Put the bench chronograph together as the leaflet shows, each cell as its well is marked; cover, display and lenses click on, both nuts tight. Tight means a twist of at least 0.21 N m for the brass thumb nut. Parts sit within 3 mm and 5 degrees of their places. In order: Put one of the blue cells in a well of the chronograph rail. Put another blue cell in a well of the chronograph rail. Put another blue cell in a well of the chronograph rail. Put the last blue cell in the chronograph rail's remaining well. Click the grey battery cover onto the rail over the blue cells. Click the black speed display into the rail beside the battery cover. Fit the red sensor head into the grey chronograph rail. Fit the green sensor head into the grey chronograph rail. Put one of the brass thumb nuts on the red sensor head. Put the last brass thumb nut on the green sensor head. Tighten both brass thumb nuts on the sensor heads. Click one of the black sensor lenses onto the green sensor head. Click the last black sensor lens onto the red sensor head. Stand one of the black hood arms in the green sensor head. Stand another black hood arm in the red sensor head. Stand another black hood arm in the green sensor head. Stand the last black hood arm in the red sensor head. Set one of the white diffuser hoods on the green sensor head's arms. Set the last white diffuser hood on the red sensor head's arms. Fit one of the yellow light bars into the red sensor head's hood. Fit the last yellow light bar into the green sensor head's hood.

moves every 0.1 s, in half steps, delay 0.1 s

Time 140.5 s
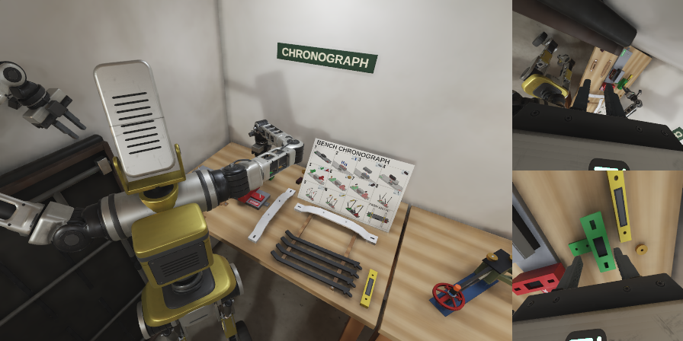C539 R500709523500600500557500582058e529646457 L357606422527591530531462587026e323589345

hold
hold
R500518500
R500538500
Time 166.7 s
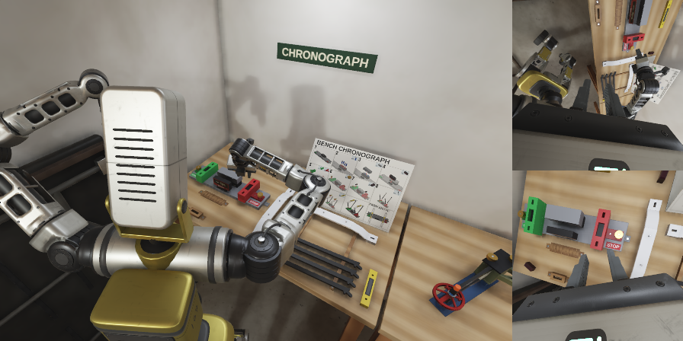C539 R482678459501589545599506486035e540642395 L418611407536593510573465558026e341586366

R498502504 B513500483
R502502503 B523499468
B532498453
L503502505 B539498442
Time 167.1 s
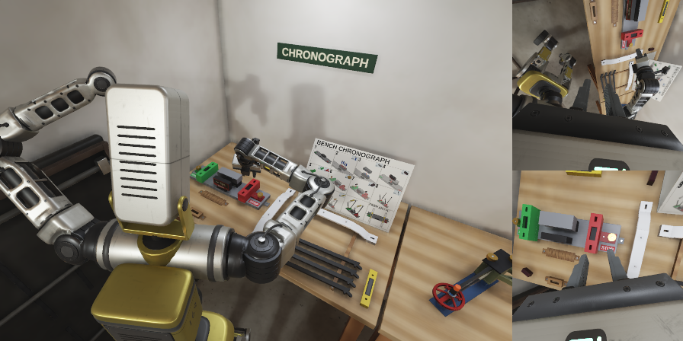C539 R489678462504589545598505481035e544642395 L422611413536593509576465554026e343586376

R503502500 B544498434
L501500502 B548497430
B549496428
B547497430
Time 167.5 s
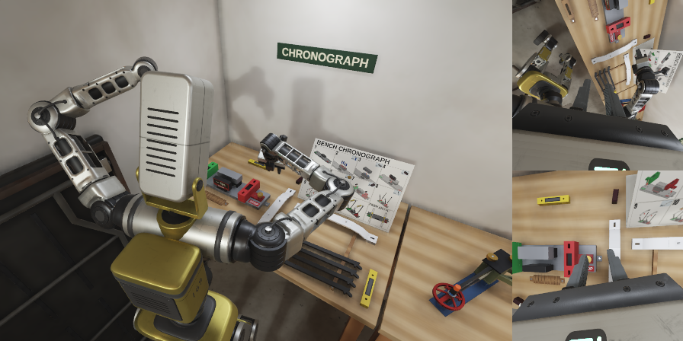C539 R518679469512589543593505462035e559642392 L442611434537593501585465539026e358586413

B543497435
B538498444
B530498455
B521499468
